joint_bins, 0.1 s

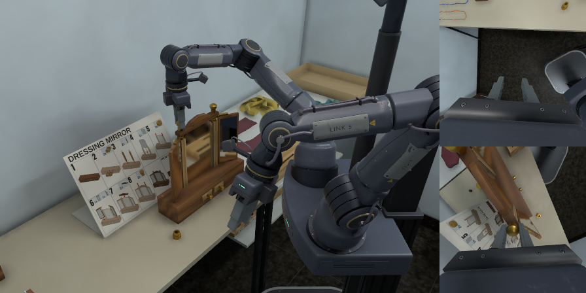R joints 28 49 75 76 -62 103 -163, 516 -190 336, -2 0 -100, -40 92 1, 26. L joints 12 -16 10 116 -26 61 -36, 347 321 376, 32 13 -94, -58 -76 -30, 38. Torso joints 579. Base. Camera 398 975 983, -1 -84 -54, -100 1 0

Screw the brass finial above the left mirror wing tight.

128 128 128 128 128 128 138 48 128 128 128 128 128 128 128 89 128 128 128 128
